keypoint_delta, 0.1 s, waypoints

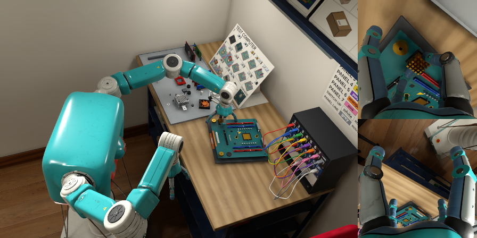R 22 1085 689, 0 100 0, -18 0 98, 126, tips 0 -73 123, 72 0 123, 0 72 123, -72 0 123. L 290 1279 1174, 1 100 1, -10 -1 100, 22, tips 0 20 123, 75 0 122, 0 -16 120, -75 0 122. Base. Camera 1326, 4 73 68, 100 -5 0

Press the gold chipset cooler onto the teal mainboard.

R502500501497500499501500500r500500500 L500505501500500487497500515t500483492i500500500m500519491r500500500
